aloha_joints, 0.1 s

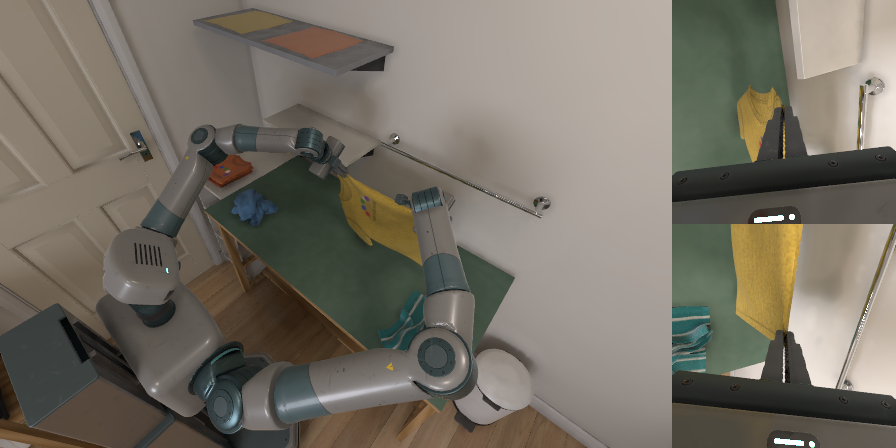R joints 131 45 -114 90 -89 68 -45, 763 -328 326, 63 0 -78, 78 -1 63, 4. L joints 119 19 -94 85 -100 81 -24, 765 59 325, 63 0 -77, 77 -1 63, 4. Torso joints 536. Base. Camera 75 -496 995, 52 44 -73, 66 -75 2
[2.071, 0.339, -1.644, 1.479, -1.737, 1.419, -0.419, 0.03, 2.284, 0.786, -1.982, 1.569, -1.551, 1.179, -0.789, 0.03, 0.536, 0.000, 0.000, 0.000]

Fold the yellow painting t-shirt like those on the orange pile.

[2.060, 0.378, -1.647, 1.568, -1.724, 1.435, -0.373, 0.05, 2.287, 0.812, -1.991, 1.660, -1.565, 1.190, -0.724, 0.04, 0.536, 0.000, 0.000, 0.000]
